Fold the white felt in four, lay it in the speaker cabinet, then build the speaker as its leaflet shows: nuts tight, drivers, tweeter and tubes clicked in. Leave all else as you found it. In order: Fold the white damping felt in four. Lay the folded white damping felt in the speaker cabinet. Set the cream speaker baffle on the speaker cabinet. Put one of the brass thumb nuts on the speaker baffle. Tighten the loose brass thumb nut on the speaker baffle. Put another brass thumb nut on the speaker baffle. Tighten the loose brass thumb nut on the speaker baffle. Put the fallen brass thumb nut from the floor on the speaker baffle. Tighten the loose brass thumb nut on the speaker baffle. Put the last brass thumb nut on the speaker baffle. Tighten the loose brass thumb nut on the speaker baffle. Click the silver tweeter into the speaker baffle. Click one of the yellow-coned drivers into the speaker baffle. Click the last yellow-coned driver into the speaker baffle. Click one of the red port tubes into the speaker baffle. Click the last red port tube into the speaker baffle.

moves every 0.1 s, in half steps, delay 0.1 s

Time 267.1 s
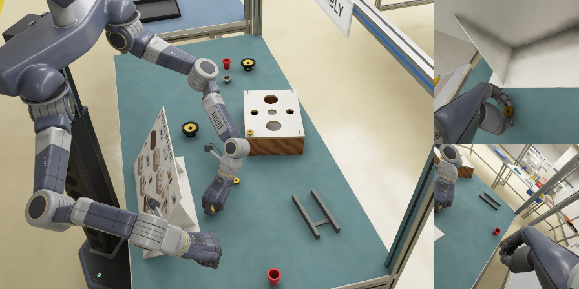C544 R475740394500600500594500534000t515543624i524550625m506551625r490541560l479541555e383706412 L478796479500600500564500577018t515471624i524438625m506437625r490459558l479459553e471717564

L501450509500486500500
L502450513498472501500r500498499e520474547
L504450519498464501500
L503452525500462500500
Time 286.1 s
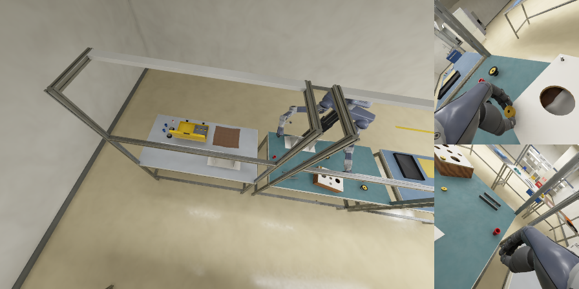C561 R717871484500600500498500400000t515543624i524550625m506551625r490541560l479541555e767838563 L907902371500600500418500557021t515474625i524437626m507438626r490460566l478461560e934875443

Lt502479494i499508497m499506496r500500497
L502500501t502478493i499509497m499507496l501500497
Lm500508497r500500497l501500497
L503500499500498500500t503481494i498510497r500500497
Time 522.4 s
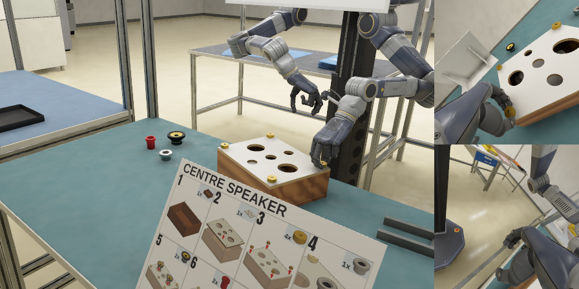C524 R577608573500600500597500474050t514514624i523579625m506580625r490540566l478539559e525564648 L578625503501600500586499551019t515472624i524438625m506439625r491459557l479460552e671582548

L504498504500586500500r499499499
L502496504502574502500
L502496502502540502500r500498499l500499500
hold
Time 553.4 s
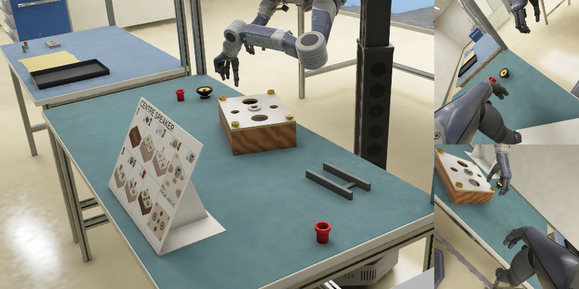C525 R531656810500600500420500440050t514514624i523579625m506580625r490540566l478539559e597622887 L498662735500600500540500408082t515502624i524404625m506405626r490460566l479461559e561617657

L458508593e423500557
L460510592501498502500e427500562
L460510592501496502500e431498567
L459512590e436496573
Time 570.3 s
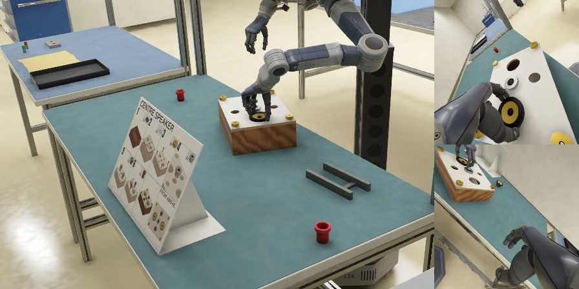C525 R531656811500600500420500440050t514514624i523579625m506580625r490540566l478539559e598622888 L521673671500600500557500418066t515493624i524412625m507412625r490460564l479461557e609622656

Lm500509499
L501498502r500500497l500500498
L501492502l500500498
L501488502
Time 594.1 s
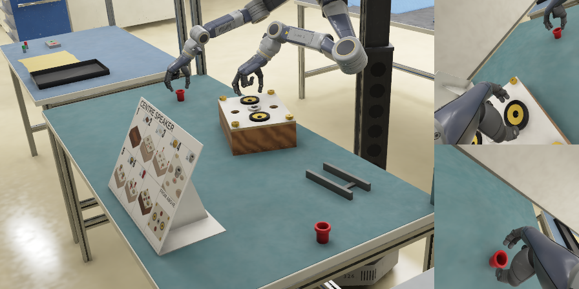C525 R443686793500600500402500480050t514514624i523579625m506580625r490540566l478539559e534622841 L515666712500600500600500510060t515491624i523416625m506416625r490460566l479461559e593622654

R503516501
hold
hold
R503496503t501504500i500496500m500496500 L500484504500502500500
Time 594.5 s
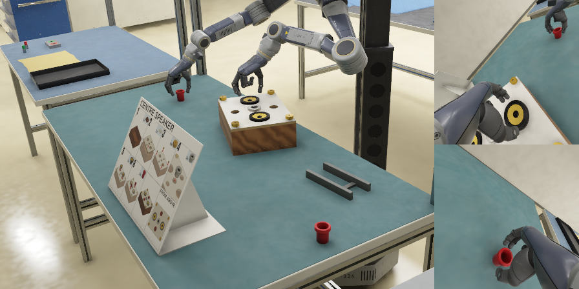C525 R444690793500600500402500480050t514514624i523579625m506580625r490540566l478539559e535623840 L515666711500600500600500510060t515491624i523416625m506416625r490460566l479461559e593622654

R501494504t501505500i500495500m500495500 L493468509500504500500
Rm500495500 L482462515500506500500
Rt500504500i500496500m500495500 L475462520500506500500
Rt500504500i500496500m500495500 L479470519500504500500
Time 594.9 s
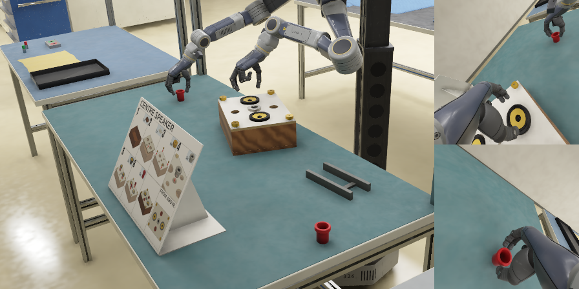C525 R444690793500600500402500480042t515518624i523575625m506575625r490540566l478539559e535623840 L513661713500600500600500507060t515491624i523416625m506416625r490460566l479461559e588622653

Ri500496500m500495500 L486478514
Rt500504500i500496500m500495500 L493486509
Rt500499500i500496500m500500499
Ri500496500m500500499
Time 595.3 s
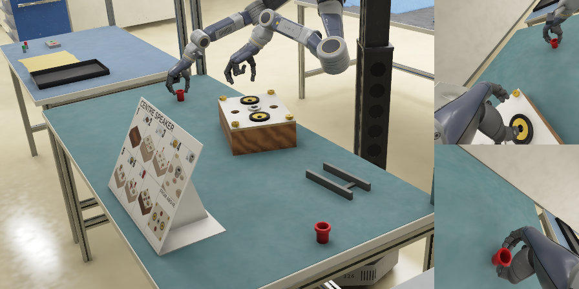C525 R443690793500600500402500480035t515520624i523571625m506571626r490540566l478539559e535623840 L509656716500600500600500505060t515491624i523416625m506416625r490460566l479461559e580621654

R503494501t500505499i500499500m500497499l501500500
R504478500t501514498i500497499m500493499r500500498l501500499 L503500501
R504460499t501517497i499496499m500492498r500500497l501500497e494484513
R505442490500496500500i499494498e490476514
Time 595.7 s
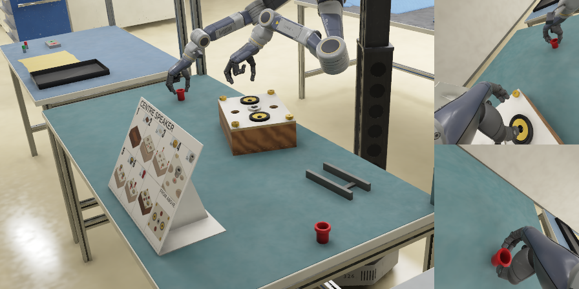C525 R444688793500600500402500480034t515521624i524569625m506570625r490540566l479539559e535623841 L509656716500600500600500505060t515491624i523416625m506416625r490460566l479461559e580621654

R507430478500492500500i499493498m500491497r500500497l501500497e488474509
R512428457500488500500t501515497r500500497l501501498e484474497
R515428437500486500500l501501498
R516434423500486500500t501516496m499491497r500500497l500500498
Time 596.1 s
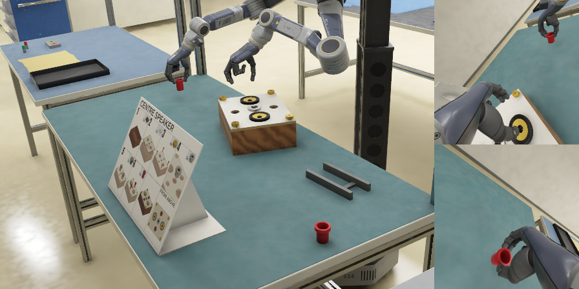C525 R445674788500600500403500475033t515522624i524569625m507570625r490540562l479539555e532617843 L509656716500600500600500505060t515491624i523416625m506416625r490460566l479461559e580621654

R516440419500486500500t501517496l500500498
R517448421497486499500m499490497r500501497l500500498
R516454428498490501500i499493499m500490497l500501498
R514464446500494500500t501517496r500501498e486474469
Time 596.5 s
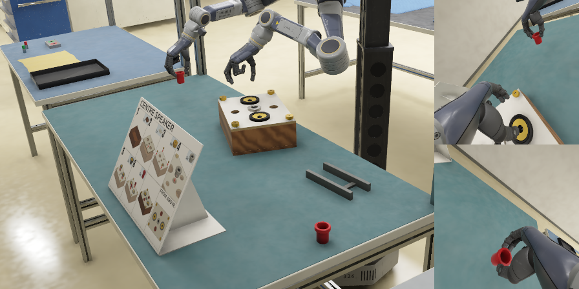C525 R448661771500600500407500464032t516522624i524569625m506570625r490540559l479540553e528612836 L509656716500600500600500505060t515491624i523416625m506416625r490460566l479461559e580621654

R510472464t501518496r500501498
R505484485i499492498m500489497l500501499
Rr499501499
R503498503t500519495m500489496r499502499
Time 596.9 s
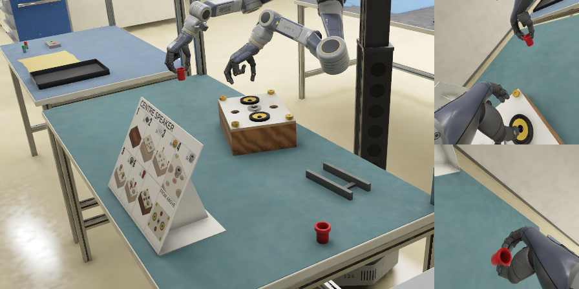C525 R449655762500600500408500462032t516522624i523569625m506570625r490541557l479541551e526608832 L509656716500600500600500505060t515491624i523416625m506416625r490460566l479461559e580621654

Ri499492498
Rt501520495
Rm499489496
hold
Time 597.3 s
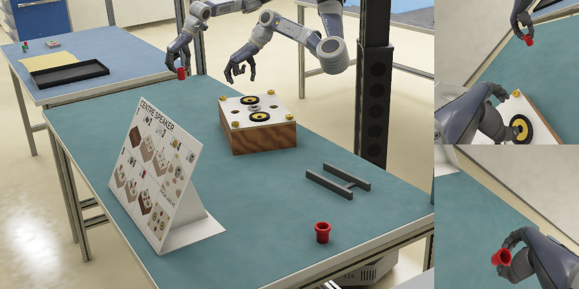C525 R450655762500600500407500462032t515522624i523568625m507569625r490543556l478542551e526608832 L509656716500600500600500505060t515491624i523416625m506416625r490460566l479461559e580621654

L503498503
hold
hold
hold
B498502500
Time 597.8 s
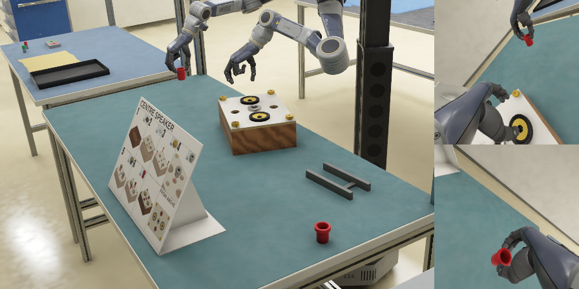C525 R450655762500600500408500462032t515522624i523569625m506569625r490543556l478542551e526608832 L509656716500600500600500505060t515491624i523416625m506416625r490460566l479461559e580621654

B493508500
B485517500
B477525501
B470533501
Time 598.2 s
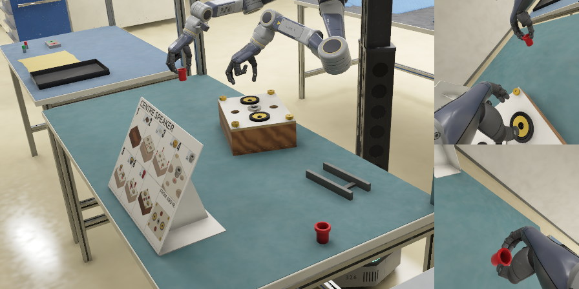C525 R452656759501600499407500462032t515522624i523569625m506569625r490543556l478542551e529608828 L511656714500600500600500505060t515491624i523416625m506416625r490460566l479461559e583621650

B464539501
B460544501
B458547502
B457548501
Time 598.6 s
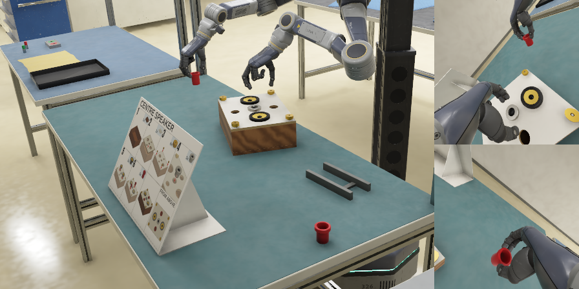C525 R467655741500600500408500462032t515522624i523569625m506569625r490543556l478542551e543608811 L527656695500600500600500506060t515491624i523416625m506416625r490460566l479461559e598621633

B457547501
B459545501
B462542501
B467537501
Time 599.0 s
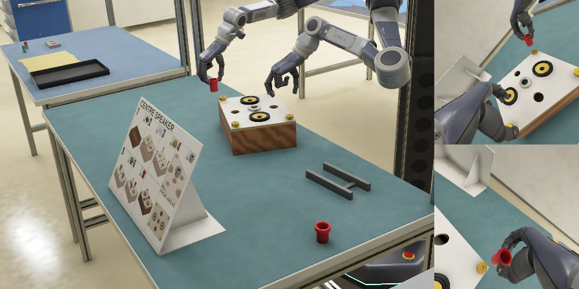C525 R484655718500600500408500461032t515522624i523569625m506569625r490543556l478542551e560608789 L544656673500600500600500506060t515491624i523416625m506416625r490460566l479461559e615621611

B473530501
B480522501
B488513501
hold
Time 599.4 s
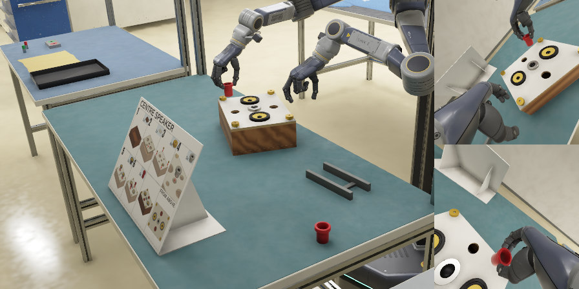C525 R496655703500600500408500461032t515522624i523569625m506569625r490543556l478542551e572608774 L556656658500600500600500506060t515491624i523416625m506416625r490460566l479461559e627621597

hold
hold
Rt500520495m500488495
hold
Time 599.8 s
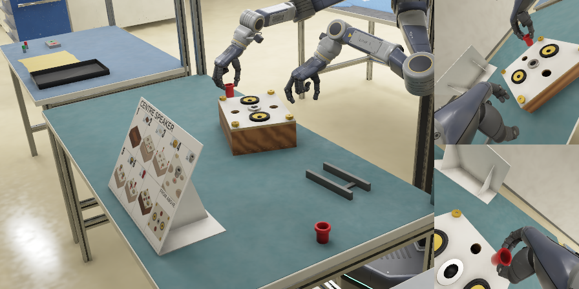C525 R496656703501600500408500461032t515522624i523569625m506569625r490543556l478542551e573608773 L556656658500600500600500506060t515491624i523416625m506416625r490460566l479461559e628621596

hold
hold
hold
hold
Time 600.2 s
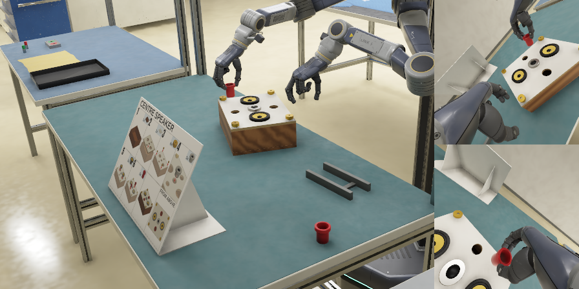C525 R497655702500600500408500461032t515522624i523568625m506569625r490543556l478542551e573608773 L557656657500600500600500506060t515491624i523416625m506416625r490460566l479461559e629621596

hold
R509498479500496500500
R517498453500492500500
R520504439501488502500
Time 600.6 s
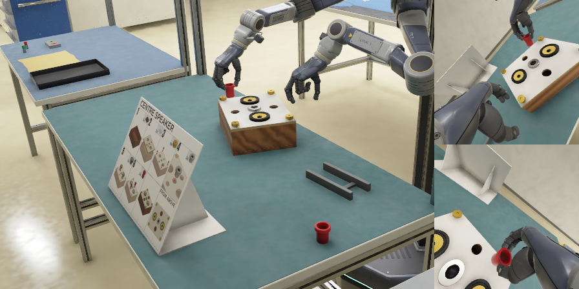C525 R497656701500600500408500460032t515522624i523568625m506569625r490543556l478542551e572608772 L557656658500600500600500506060t515491624i523416625m506416625r490460566l479461559e628621596

R518514440501488502500
R513526461
R506530487
R503520503
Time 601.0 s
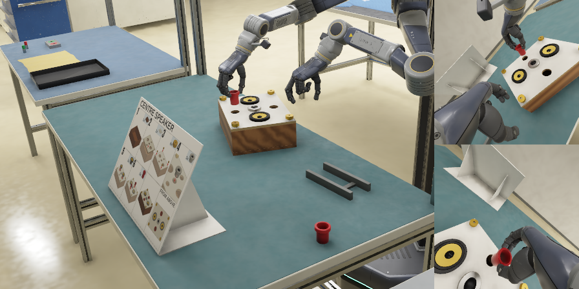C525 R500659689500600500412500453032t515522624i523568625m506569625r490543556l478542551e572609764 L557656657500600500600500506060t515491624i523416625m506416625r490460566l479461559e628621596

hold
hold
R503498501
hold
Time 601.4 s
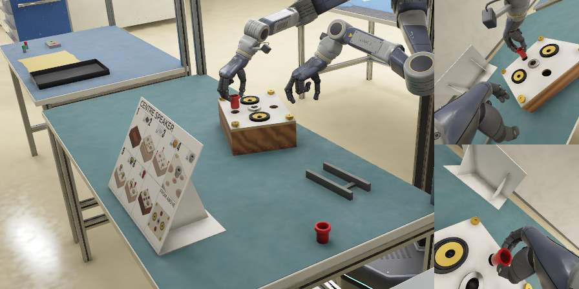C525 R500661689500600500411500453032t515522624i523568625m506569625r490543556l478542551e573610763 L557656658500600500600500506060t515491624i523416625m506416625r490460566l479461559e628621596

R501500497
R500502496
R501506497
R503510501
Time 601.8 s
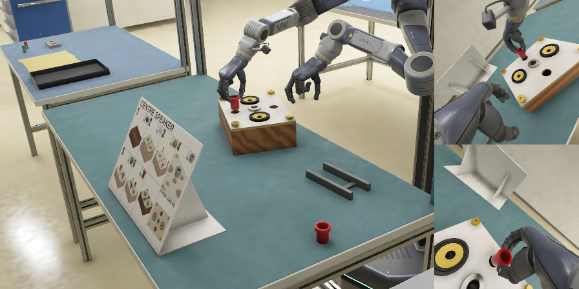C525 R500662688500600500411500453032t515522624i523568625m506569625r490543556l478542551e573610762 L557656657500600500600500506060t515491624i523416625m506416625r490460566l479461559e628621596

R503512503
R503512503
R503512501
R501514502
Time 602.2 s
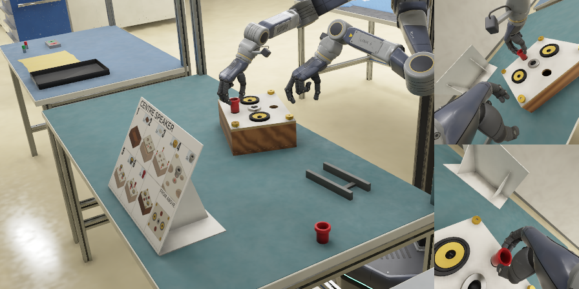C525 R500665688500600500411500453032t515522624i523568625m506569625r490543556l478542551e573611762 L557656657500600500600500506060t515491624i523416625m506416625r490460566l479461559e628621596

R503520501
R503526501e502504495
R503528503
R503526503
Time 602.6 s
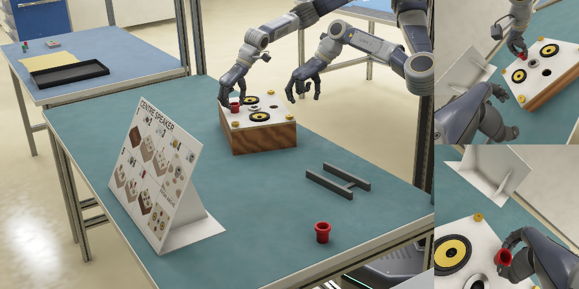C525 R500669688500600500412500453032t515522624i523568625m506569625r490543556l478542551e574612761 L557656657500600500600500506060t515491624i523416625m506416625r490460566l479461559e628621596

R503516501
hold
hold
hold
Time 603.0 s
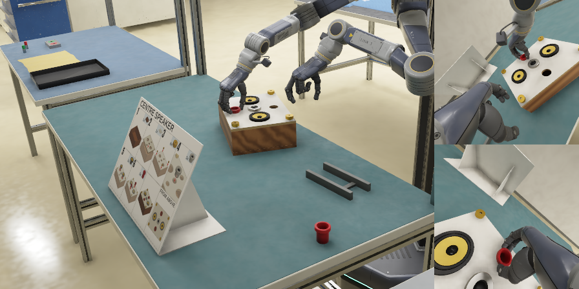C525 R500673688500600500411500453032t515522624i523568625m506569625r490543556l478542551e574614760 L557656657500600500600500506060t515491624i523416625m506416625r490460566l479461559e628621596

R501502502500498500500t500510498i500496499m500494498
R503500501t500501500i500501500m500499500
R503492503t500499500i500502500m500502500
R503482503t500498500i500503500m500503500
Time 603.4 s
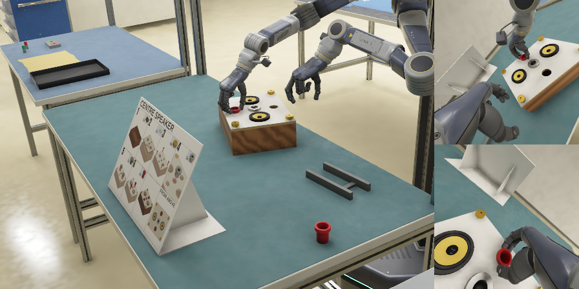C525 R500673688500600500412500453034t515520624i524569625m506570625r490543556l478542551e574613760 L557656657500600500600500506060t515491624i523416625m506416625r490460566l479461559e628621596

R501474504t500497500i500503500m500503500
R502476506
R503486503t500499500i500503500m500502500r500499502l500499501
Rt500501500m500502500r500498504l500499504
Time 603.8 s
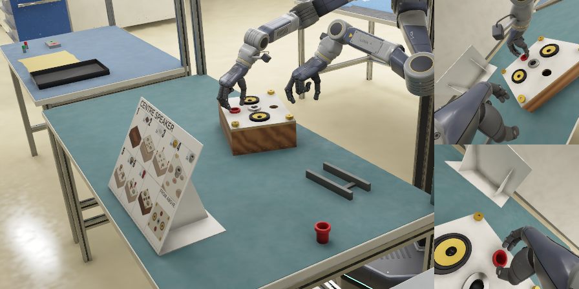C525 R500669688500600500412500453040t515517624i524572625m506573625r490543556l478542551e574612761 L557656657500600500600500506060t515491624i523416625m506416625r490460566l479461559e628621596

Ri500502500r501497505l500499503
Rr500499506l501499505
Rt500505500i500496500m500496500r500499507l501499506
Rt500512500i500489500m500488500l501499505
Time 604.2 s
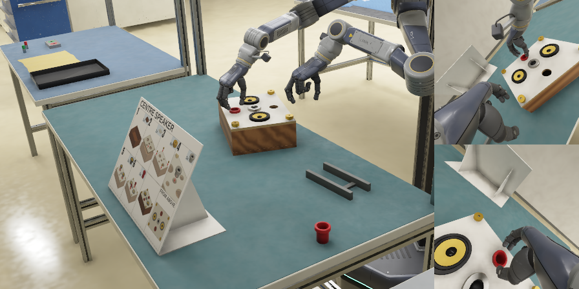C525 R500669688500600500412500453041t515519624i524574625m506575625r490540562l478540556e574612761 L557656657500600500600500506060t515491624i523416625m506416625r490460566l479461559e628621596

Rt500506500i500494500m500494500
Rt501506499m500498499r500501500
Rt500502500i500497500m500497500
Rt500503500i500498500m500497500
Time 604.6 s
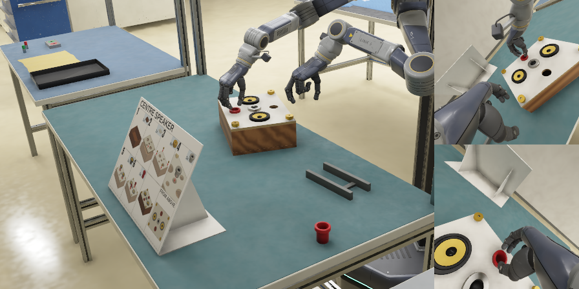C525 R500669688500600500412500453025t515527624i524567625m506567625r490540566l479539560e574612761 L557656657500600500600500506060t515491624i523416625m506416625r490460566l479461559e628621596

Rt501510498i499495499m500494499r500500498l500500498
Rt500502500i500498500m500498500r500499500l500499500
Rt500504499i500497500m500498500l500500499
Rt499497501i501500501m500501501l500500501
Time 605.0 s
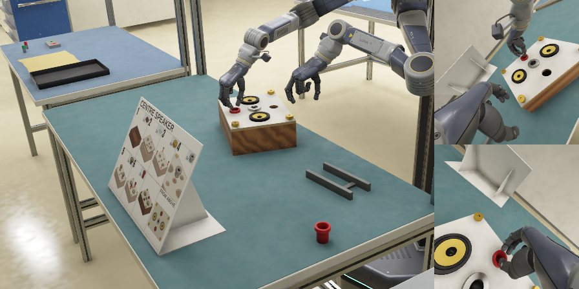C525 R500669688500600500412500453015t515533624i523563625m506563625r490540565l479539559e574612761 L557656657500600500600500506060t515491624i523416625m506416625r490460566l479461559e628621596

Rt500503499i500499499m500498499
R503498503498498501500t500498501i500501500m500501500
hold
R503498501500500500500i500501501m500501501
R503500501
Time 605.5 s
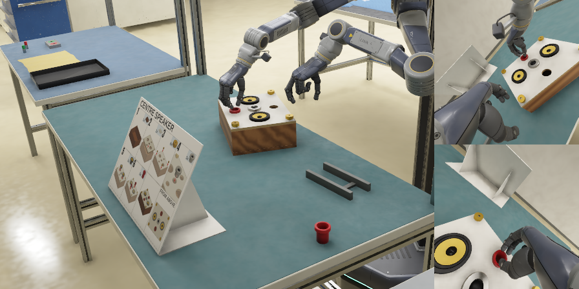C525 R500669688500600500412500452016t515532624i524563625m506563625r490540566l478539559e574613762 L557656657500600500600500506060t515491624i523416625m506416625r490460566l479461559e628621596

R503504501t500499500
R503512503
R503516503
R501518502
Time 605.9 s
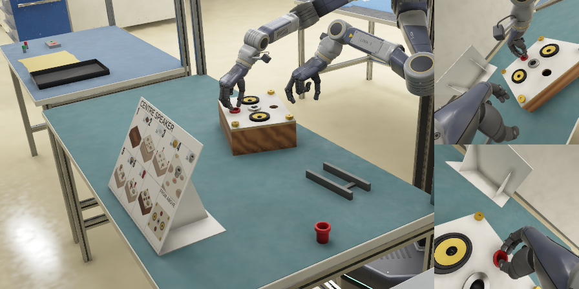C525 R500670688500600500412500452017t515531624i524563626m506563625r490540566l478539559e574613761 L557656657500600500600500506060t515491624i523416625m506416625r490460566l479461559e628621596

R503524503
R503530503
Rt500502500m500502501
R502530506
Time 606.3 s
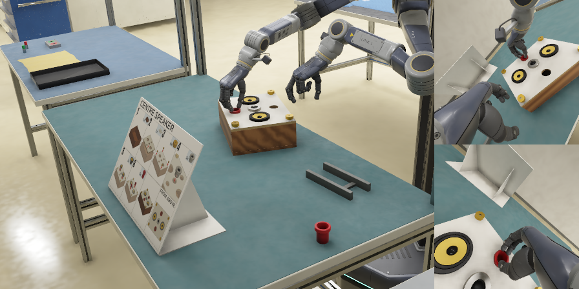C525 R500671688499600499412499452018t514530624i524563626m506562625r490540566l478539559e574613760 L558655658500600500600500506060t515491624i523416625m506416625r490460566l479461559e628621596

hold
hold
R502520506t502497501i500504500m501506501
R502510506t502487501i500512500m501517500
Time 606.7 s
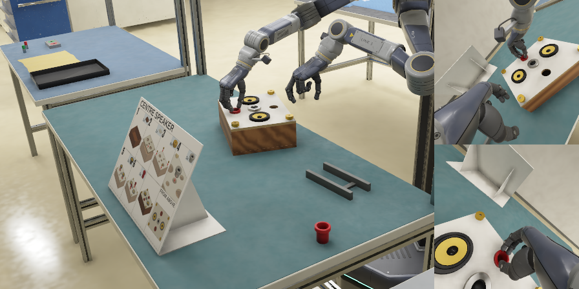C525 R500671688500600500412500452018t514530624i524563626m506563625r490540566l478539559e574613760 L557656658500600500600500506060t515491624i523416625m506416625r490460566l479461559e628621596

R501500504t502484501i500512500m501518500
R503492503t501482500m500515500
Rt500490500m499502500
Rt499500499m499496500
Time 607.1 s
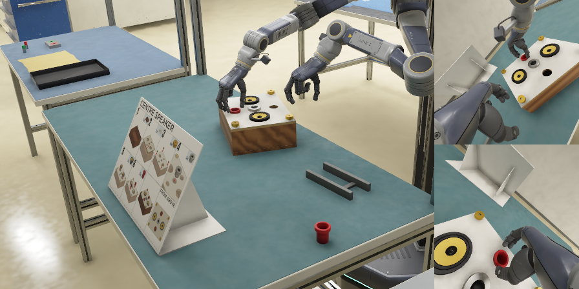C525 R500670688500600500412500452048t516515625i524575626m507581625r490540566l478539559e574613761 L556656657500600500600500506060t515491624i523416625m506416625r490460566l479461559e628622596

Rt499504500
hold
R501504502
R501512502
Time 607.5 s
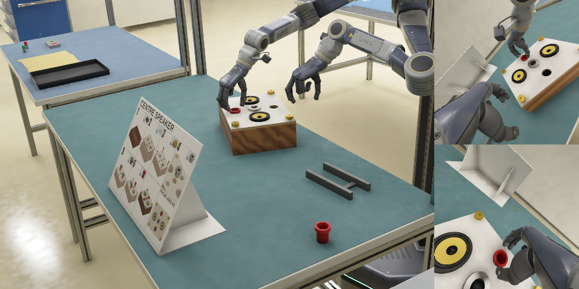C525 R500670688500600500412500452044t515517624i524576626m506576625r490540566l478539559e574613761 L557656657500600500600500506060t515491624i523416625m506416625r490460566l479461559e628621596

R503514501
R503512501
R503508503
R503502503
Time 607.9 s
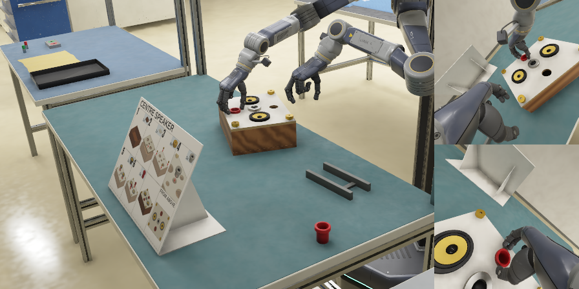C525 R500673688500600500412500452043t515517625i524576626m506576625r490540566l478539559e575614761 L557656657500600500600500506060t515491624i523416625m506416625r490460566l479461559e628621596

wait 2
Rt500504500i500494500m500495500
hold
Rt500505500i500494500m500495500
Rt500500499i500494500m500495500
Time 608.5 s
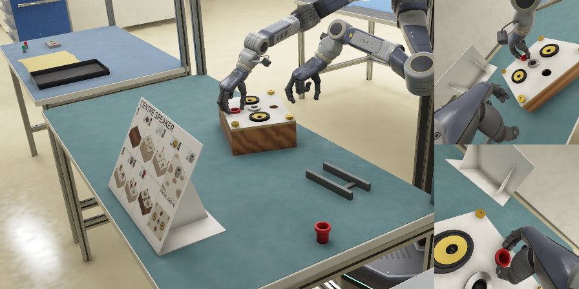C525 R500673688500600500412500452039t515519625i524572626m506572625r490540566l478539559e575614760 L557656657500600500600500506060t515491624i523416625m506416625r490460566l479461559e628621596

Ri500494500m500495500
Rt500499500i500493500m501500500
Rt500504500i500498499m500499500
Rt501511499i499497499m500498499r500501499l500500499
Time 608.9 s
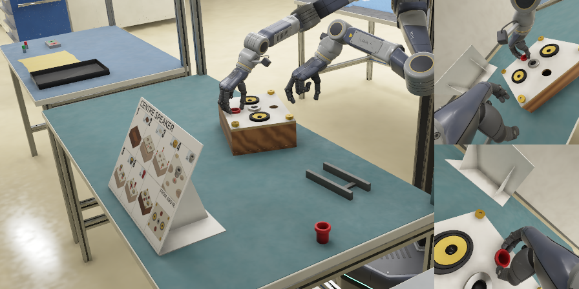C525 R500673688500600500412499452036t515518624i524568626m506569626r490540566l478539559e575614760 L557656657500600500600500506060t515491624i523416625m506416625r490460566l479461559e628621596

Rt501517497i499494498m499494498r500500497l501500497
Ri499493498m500494498
Rt501516497i499491498m500492498r500500497
Rt501515497r500500497l501501498
